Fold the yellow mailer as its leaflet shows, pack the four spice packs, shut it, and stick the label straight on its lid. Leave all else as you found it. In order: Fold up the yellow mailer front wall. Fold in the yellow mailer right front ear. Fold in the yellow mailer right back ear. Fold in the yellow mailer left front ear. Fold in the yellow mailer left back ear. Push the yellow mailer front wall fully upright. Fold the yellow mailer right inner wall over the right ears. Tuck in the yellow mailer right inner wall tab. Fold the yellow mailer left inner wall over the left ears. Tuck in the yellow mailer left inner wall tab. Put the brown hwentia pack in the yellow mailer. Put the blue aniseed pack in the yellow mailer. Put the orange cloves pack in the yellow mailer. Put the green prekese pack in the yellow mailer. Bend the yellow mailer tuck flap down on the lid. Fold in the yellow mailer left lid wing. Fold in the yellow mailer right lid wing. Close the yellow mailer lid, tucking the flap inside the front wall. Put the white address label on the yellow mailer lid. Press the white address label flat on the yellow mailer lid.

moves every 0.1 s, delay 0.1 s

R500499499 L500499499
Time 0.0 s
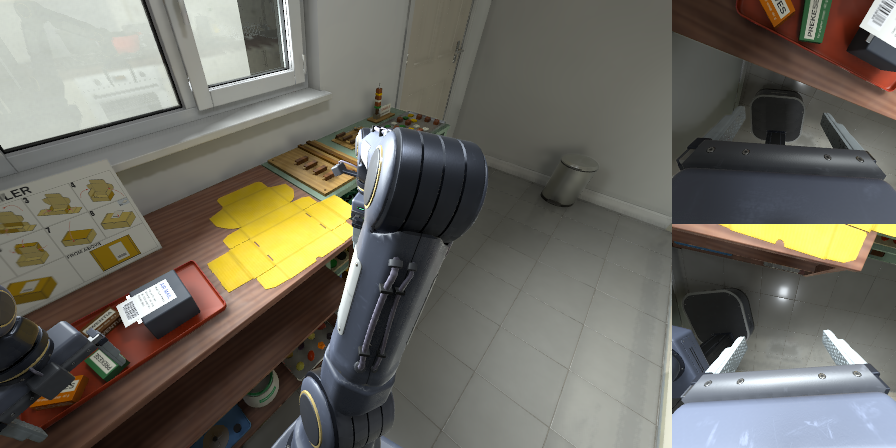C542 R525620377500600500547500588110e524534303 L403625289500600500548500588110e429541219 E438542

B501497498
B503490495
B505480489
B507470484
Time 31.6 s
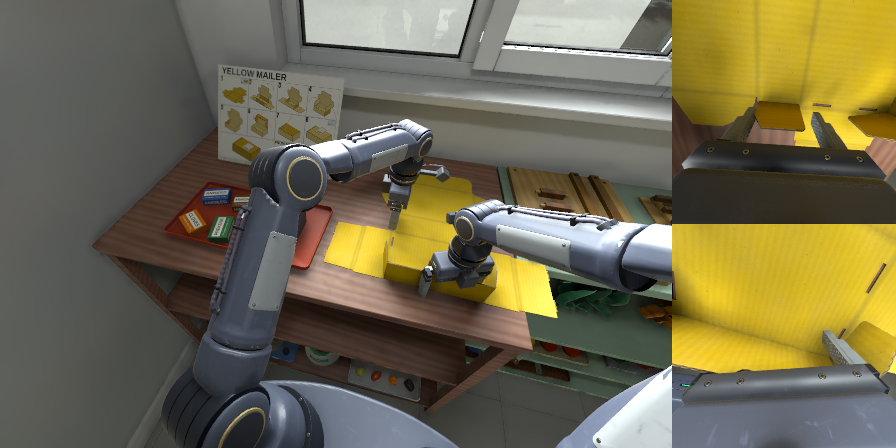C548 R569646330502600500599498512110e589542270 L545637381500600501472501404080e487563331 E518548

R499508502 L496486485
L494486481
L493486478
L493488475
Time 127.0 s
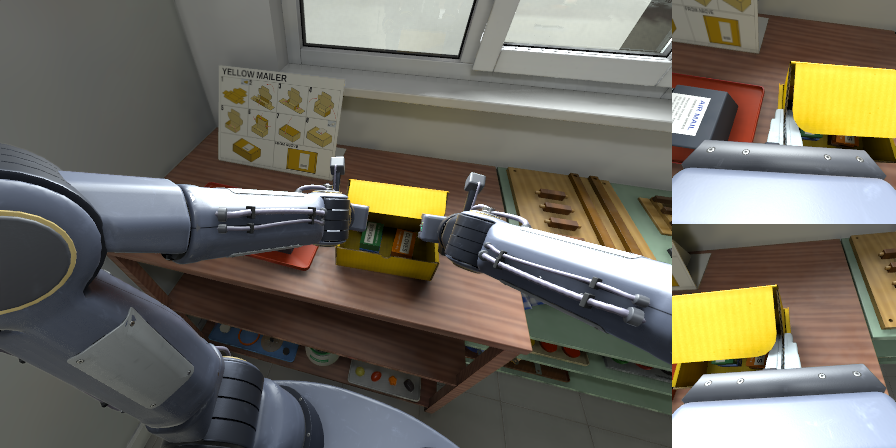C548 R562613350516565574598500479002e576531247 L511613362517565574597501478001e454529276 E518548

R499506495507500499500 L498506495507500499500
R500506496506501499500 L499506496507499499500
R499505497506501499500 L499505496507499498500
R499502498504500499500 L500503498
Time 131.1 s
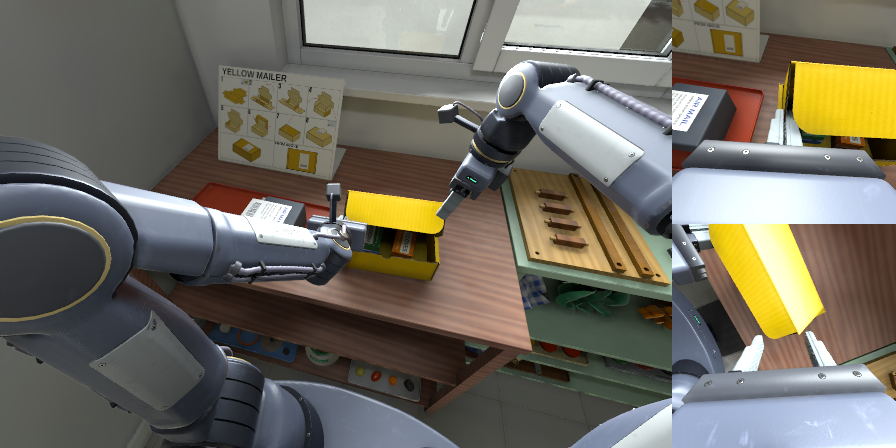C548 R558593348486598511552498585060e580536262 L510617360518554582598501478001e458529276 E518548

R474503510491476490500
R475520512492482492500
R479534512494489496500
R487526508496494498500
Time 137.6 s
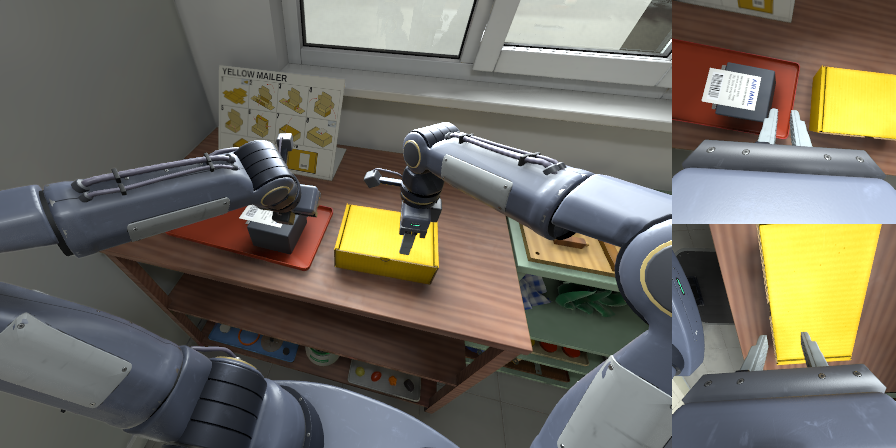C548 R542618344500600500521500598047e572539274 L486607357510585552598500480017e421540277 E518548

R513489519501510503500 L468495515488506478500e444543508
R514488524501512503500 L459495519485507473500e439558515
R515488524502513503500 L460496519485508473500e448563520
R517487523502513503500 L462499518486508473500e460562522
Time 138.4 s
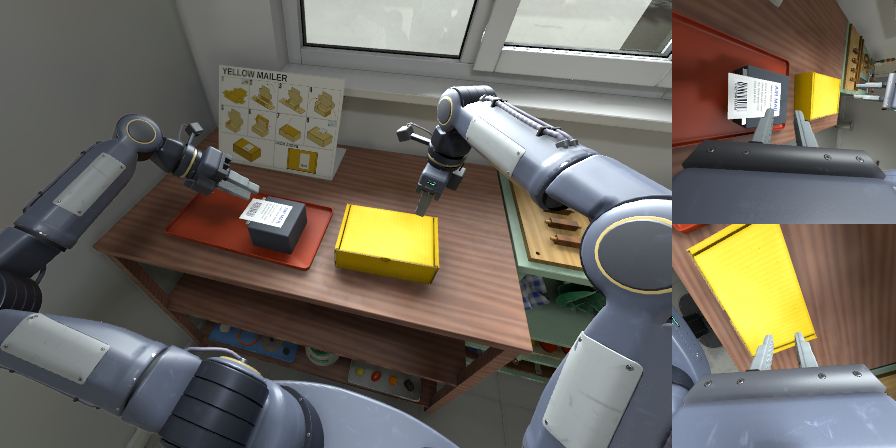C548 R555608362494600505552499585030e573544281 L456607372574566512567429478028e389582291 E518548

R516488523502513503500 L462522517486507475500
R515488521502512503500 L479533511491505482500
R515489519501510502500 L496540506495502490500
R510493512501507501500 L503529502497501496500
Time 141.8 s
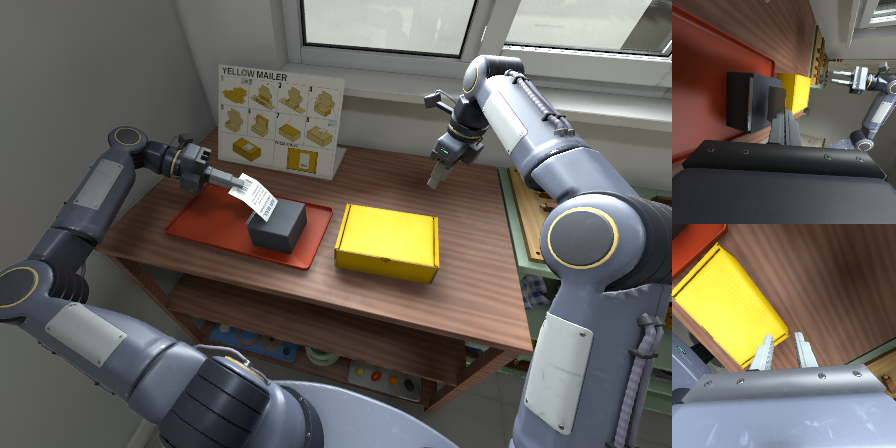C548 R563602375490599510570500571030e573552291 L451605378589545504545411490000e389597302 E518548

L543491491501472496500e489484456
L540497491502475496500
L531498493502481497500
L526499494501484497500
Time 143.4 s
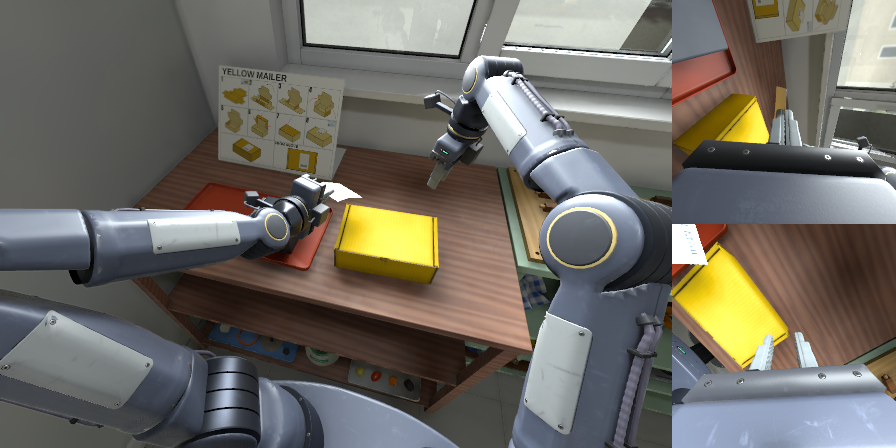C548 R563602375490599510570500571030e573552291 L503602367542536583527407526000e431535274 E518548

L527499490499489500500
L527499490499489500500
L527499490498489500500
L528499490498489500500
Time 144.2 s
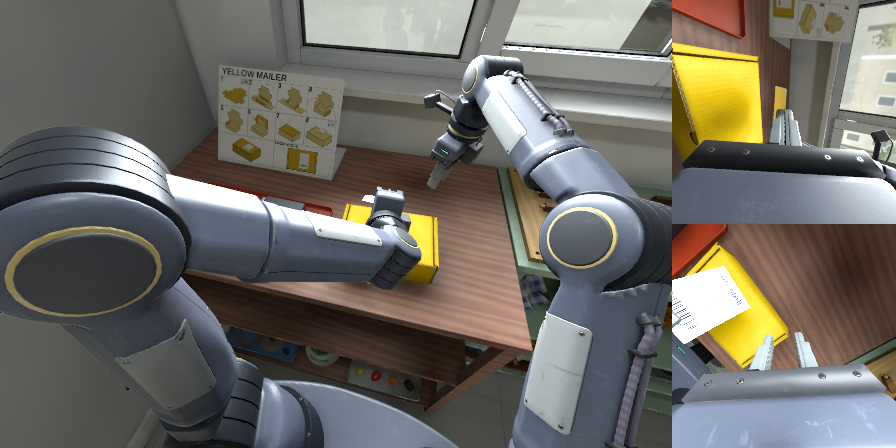C548 R563602375490599510570500571030e573552291 L534603356506543590514410542000e475529277 E518548

L522517491497492500500
L510508495498496500500e520504497
L502502498
hold
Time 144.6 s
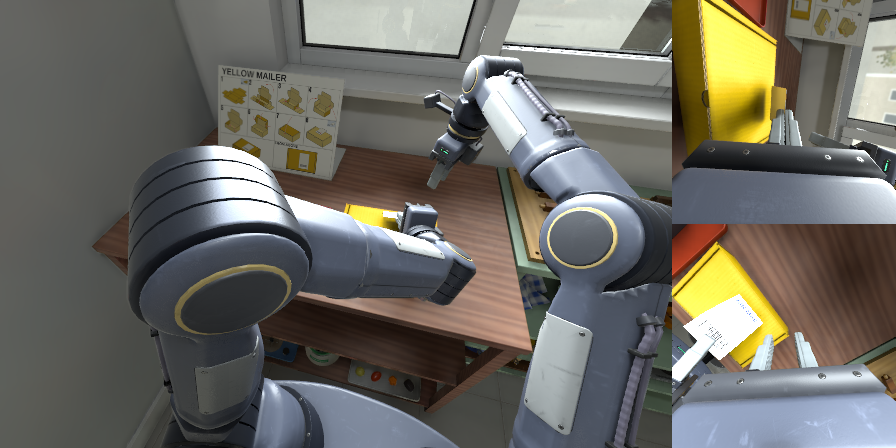C548 R563602375490599510570500571030e573552291 L541608354498546589511412546000e486532276 E518548

hold
hold
hold
hold
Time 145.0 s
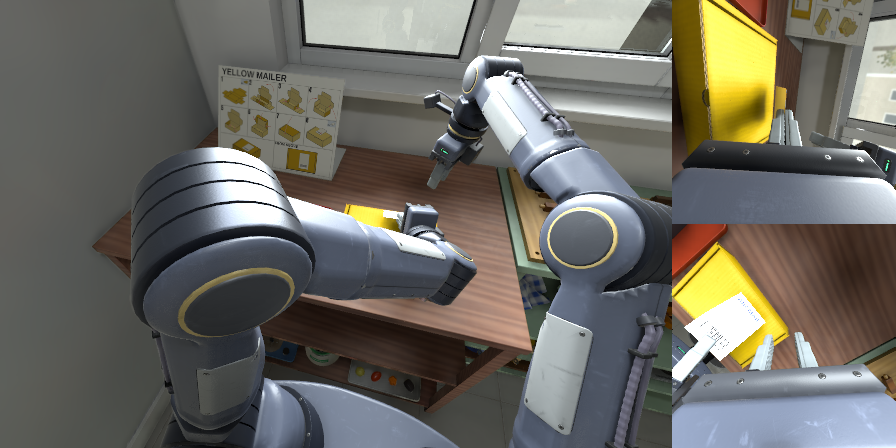C548 R563602375490599510570500571030e573552291 L541608354498546589511412546000e487532276 E518548

L498499499
hold
hold
hold
R482510493 L499507496498500500500
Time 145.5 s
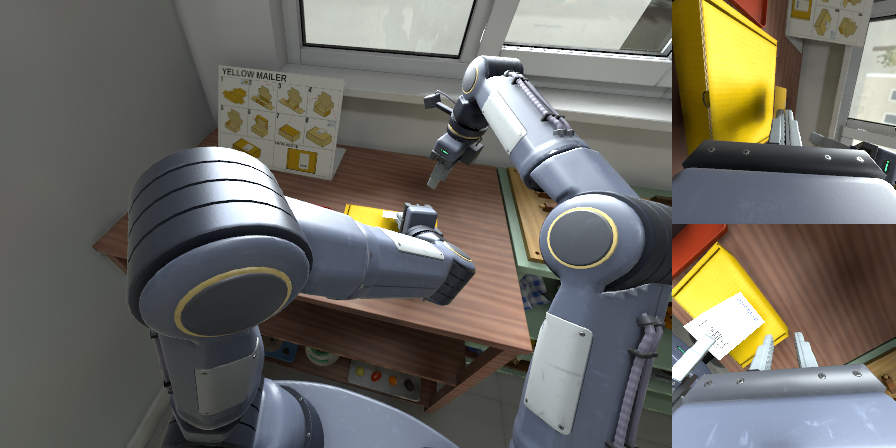C548 R563602375490599510570500571030e573552291 L540608354498546589511412546000e486532276 E518548

R465522488 L498515492495500501500
R458527486 L497518491493500501500
R461530487 L497520492493500501500
R470536491e488498500 L498521495494500501500
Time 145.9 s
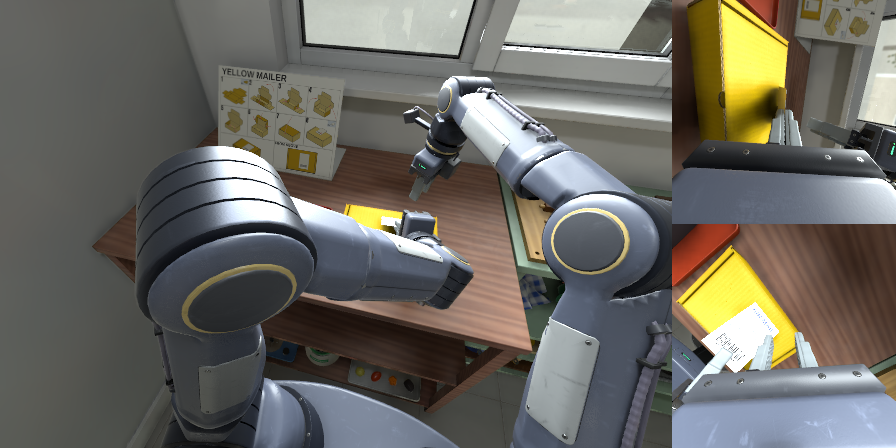C548 R549612371490599510570500571030e569548288 L540615351498552585512416552000e488532277 E518548

R479542495 L499520496495500501500
R490533498 L499512498497500501500
R497521499
R500508499 L500499499
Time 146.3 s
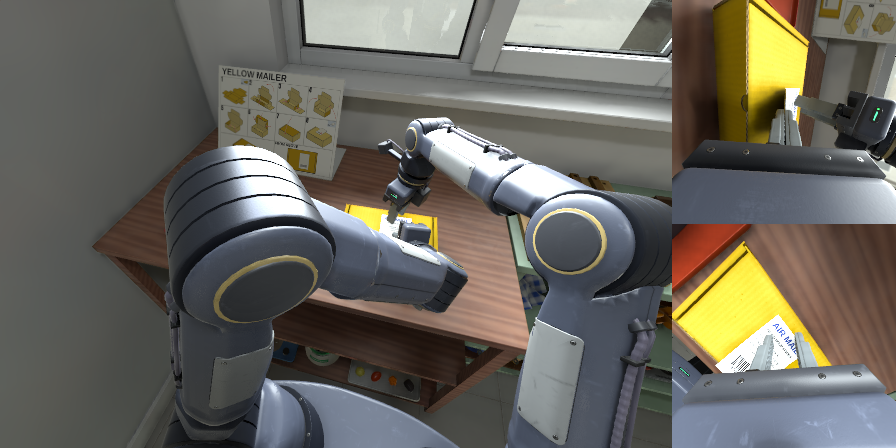C548 R542626369490599510570500571030e566549289 L539622350497557582513419557000e490533278 E518548

hold
hold
hold
L500498498500500500518
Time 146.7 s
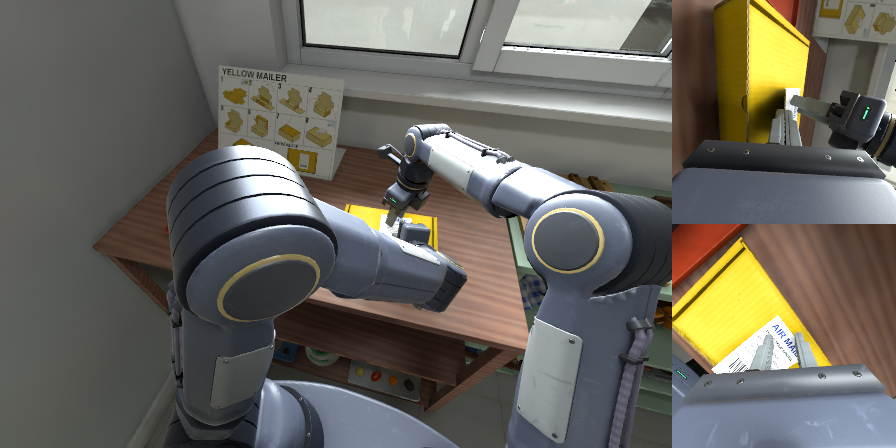C548 R542628369490599510570500571030e566550290 L539622350497557582513419557000e490533279 E518548

hold
L500499498
hold
hold
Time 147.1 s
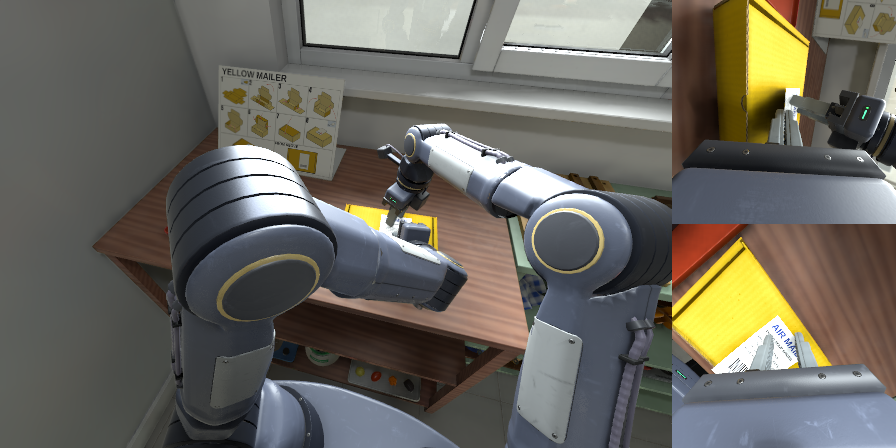C548 R542628369490599510570500571030e566550290 L539622350497557582513419557015e490533279 E518548

hold
L499499498
L499498496
R500502499 L499495491
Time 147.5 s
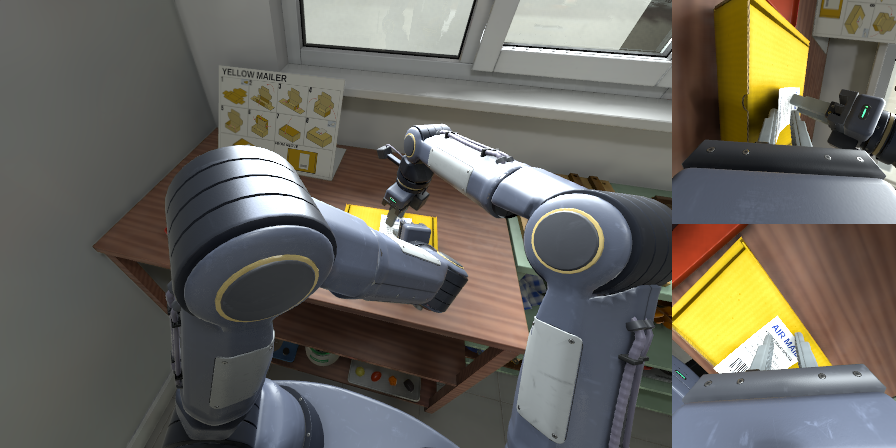C548 R542628369490599510570500571030e566550290 L539621350497557582513419557018e490533279 E518548

L496492484
R500499498 L484490485
R499493495 L464490493
R497490486 L451490502
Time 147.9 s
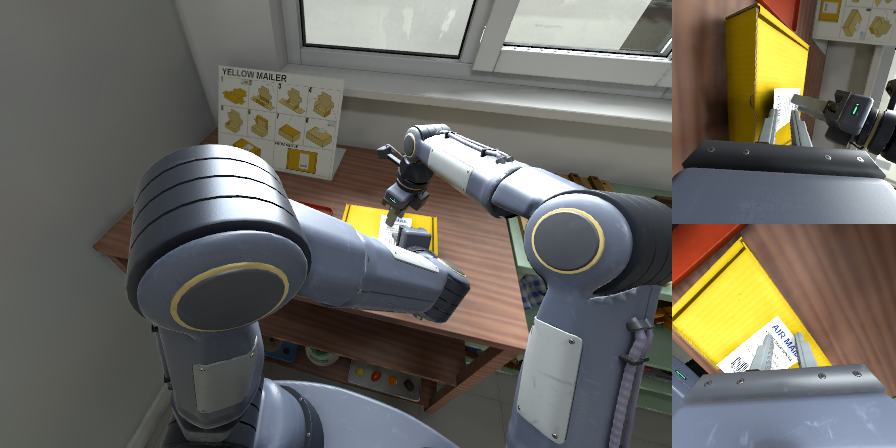C548 R542628369490599510570500571030e566549290 L536619345497557582513419557018e485531276 E518548

R494492474 L448489506
R494501473 L448488509
R497510486 L448488510
R499512496 L448488510
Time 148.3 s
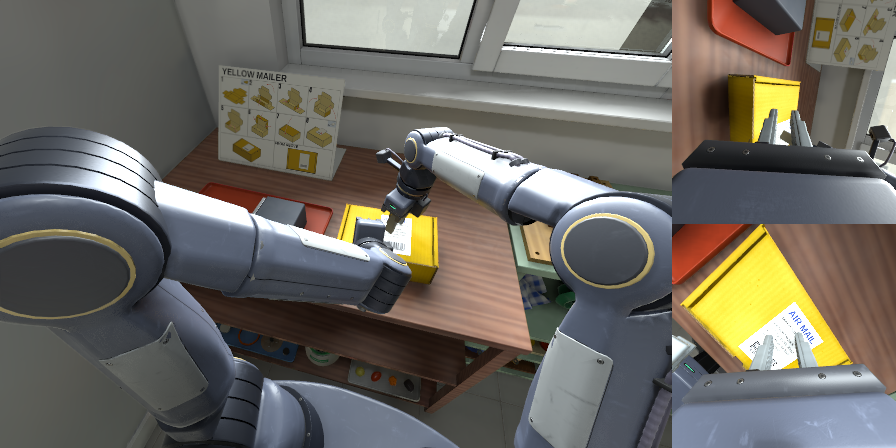C548 R540626361490599510570500571030e568544283 L515614348497557582513419557018e462529277 E518548

L449488510
R500499498 L460491508
R499492495 L480496504
R498489486
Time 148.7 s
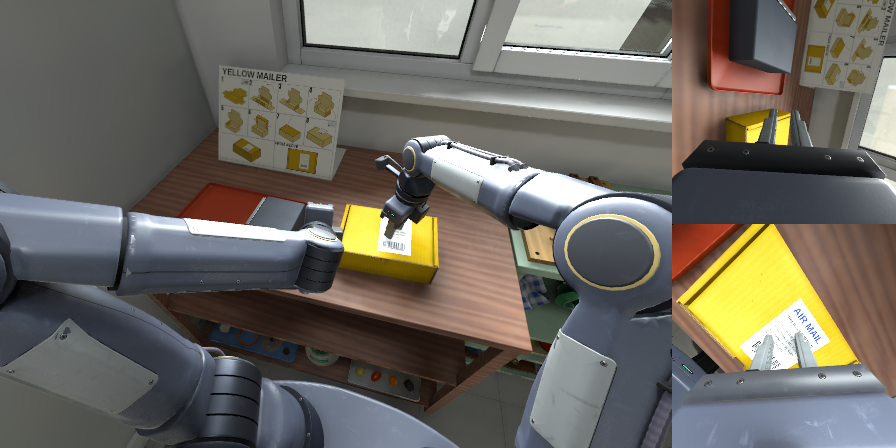C548 R540628360490599510570499571030e568544283 L494610352497557582513419557018e437533276 E518548

R495492473
R495501473
R497511486
R500513497 L501499499
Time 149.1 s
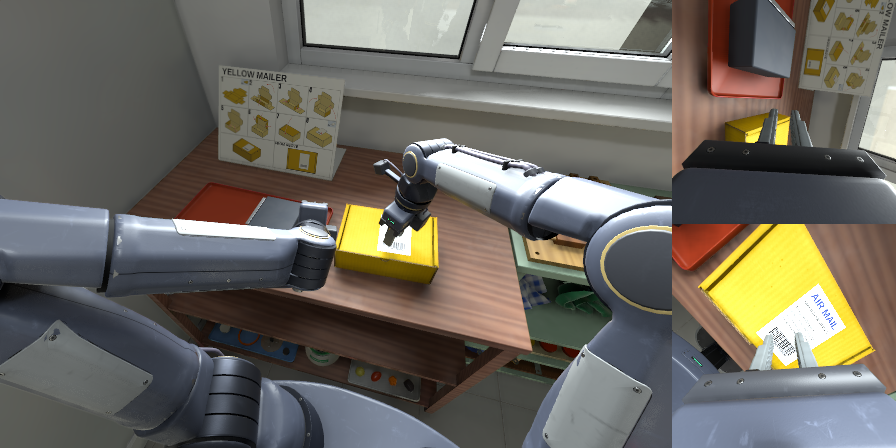C548 R538626351490599510570500571030e569540276 L493609352497557582513419557018e436533276 E518548

R500507500
hold
hold
hold
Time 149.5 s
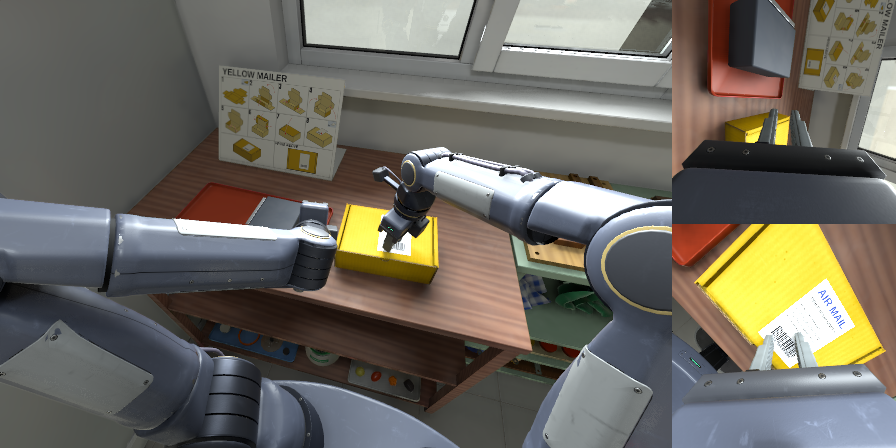C548 R538628351490599510570499571030e569540277 L493609352497557582513419557018e436533276 E518548

hold
hold
L501499500
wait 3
R500495500500500500534 L500499499500500500540
R502485499 L500499499500500500540
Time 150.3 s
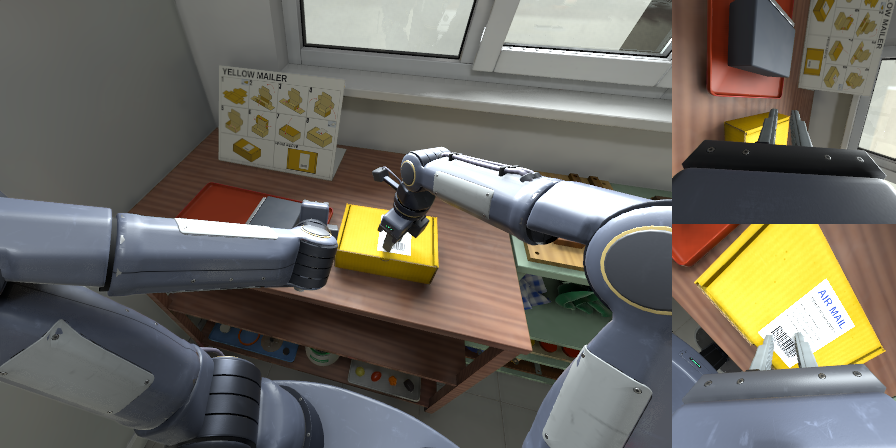C548 R538628351490599510570499571030e569540277 L494609353497557582513419557018e437533276 E518548

R509469497 L500499498500500500540
R518458496 L500499498500500500540
R529457494 L501499498500500500532
R538462492
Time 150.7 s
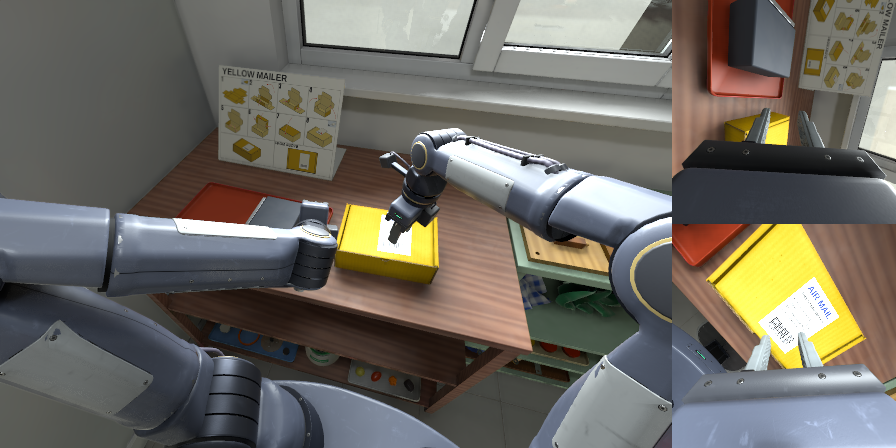C548 R543615350490599511570499571053e573537270 L494609352497557582513419557054e436533276 E518548

R542464492
R539468492
R523480495
hold
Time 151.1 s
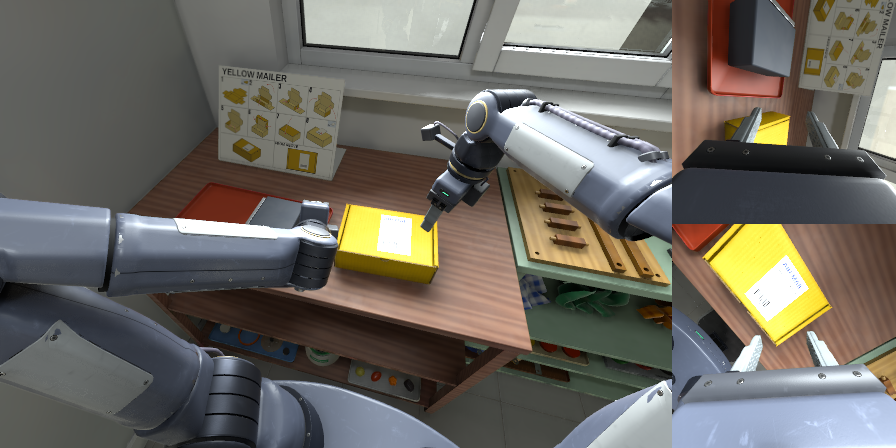C548 R558602347490599511570500571064e577536264 L494609352497557582513419557064e436533276 E518548

R500500499 L499500500
hold
hold
hold
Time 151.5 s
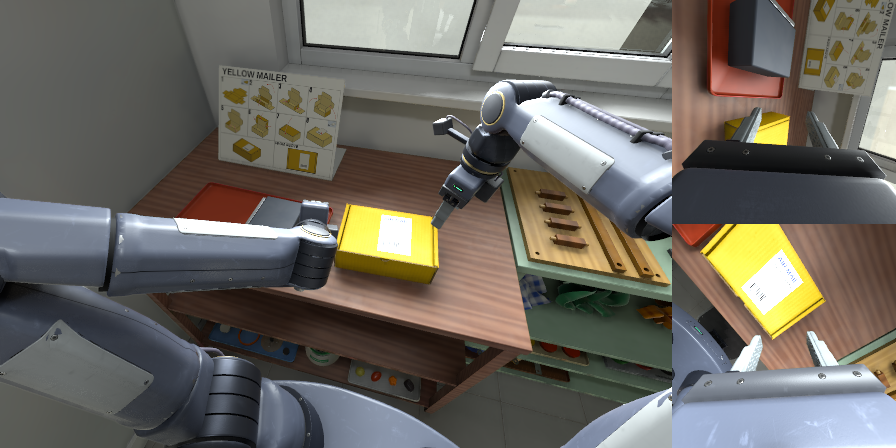C548 R560600347490599510570499571064e578536263 L494609353497558582513419557064e436533276 E518548

hold
hold
hold
hold
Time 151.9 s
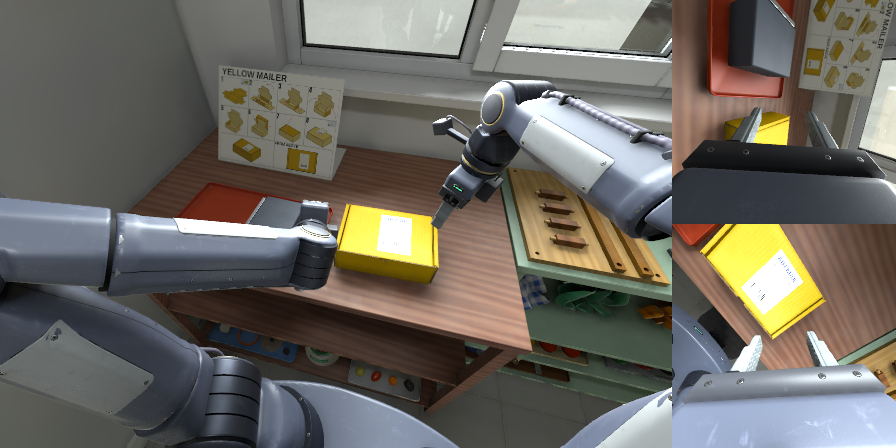C548 R560600347490599510570499571064e578536263 L494609352497558582513419557064e436533276 E518548

hold
hold
hold
hold
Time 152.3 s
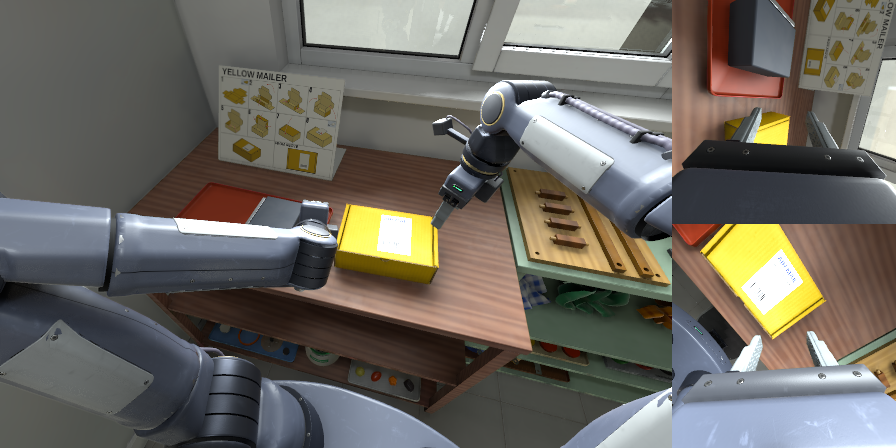C548 R560600347490599510570499571064e578536263 L494609352497558582513419557064e436533276 E518548

done
